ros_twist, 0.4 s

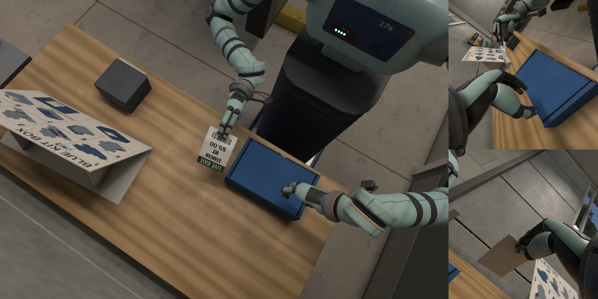R 471 -158 1035, 90 11 -42, 42 5 91, 0, tips 12 36 103, 17 43 105, 4 44 104. L 499 83 998, 5 0 -100, -4 100 0, 40, tips 13 -13 105, 18 -65 106, 3 -65 105. Base. Camera 704 -40 1732, -27 -13 -95, -54 84 4

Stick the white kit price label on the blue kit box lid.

right_twist: {linear: {x: -0.038, y: 0.240, z: -0.008}, angular: {x: 0.00, y: -0.09, z: -0.14}}
right_gripper: {position: 0.000}
right_thumb: {thumb_x: 0.000, thumb_y: 0.000, thumb_z: 0.000}
right_index: {index_x: 0.000, index_y: 0.000, index_z: 0.000}
right_middle: {middle_x: 0.000, middle_y: 0.000, middle_z: 0.000}
left_twist: {linear: {x: 0.000, y: 0.001, z: 0.000}, angular: {x: 0.00, y: 0.00, z: 0.00}}
left_gripper: {position: 0.039}
left_thumb: {thumb_x: 0.000, thumb_y: 0.000, thumb_z: 0.000}
left_index: {index_x: 0.000, index_y: 0.000, index_z: 0.000}
left_middle: {middle_x: 0.000, middle_y: 0.000, middle_z: 0.000}
cmd_vel: {linear: {x: 0.000, y: 0.000}, angular: {z: 0.000}}
